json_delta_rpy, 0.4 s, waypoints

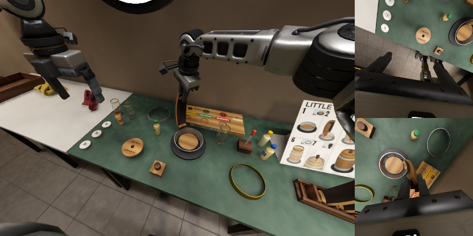R 550 60 264, 16 12 -98, 79 58 21, 20. L 374 345 349, 0 0 -100, 0 -100 0, 110. Base. Camera 121 13 546, 72 12 -69, 16 -99 0

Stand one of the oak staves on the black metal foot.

{"right": {"position": {"x": -0.8, "y": -2.5, "z": -5.9}, "rotation": {"roll": 0.1, "pitch": -0.2, "yaw": -0.4}, "grip": 0.00}, "left": {"position": {"x": 0.0, "y": -0.1, "z": 0.1}}, "base": {"forward": 0.0, "left": 0.1, "turn_left": 0.0}}
